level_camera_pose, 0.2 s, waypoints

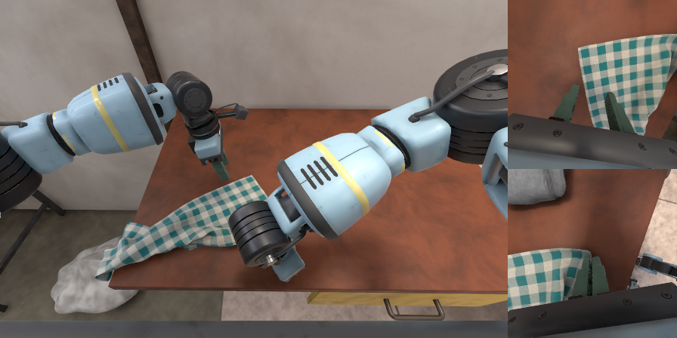R 75 499 175, 33 93 18, 49 -1 -87, 3. L -76 435 369, 22 97 -5, 10 -7 -99, 43. Base. Head 0 50. Camera 1342, 0 77 64, 100 0 0
R519625294533593518549499413003 L481609342522597495510493401043 B500500500 E500500

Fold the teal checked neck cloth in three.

R519625294533593518549499413006 L491609349524597491489493401043
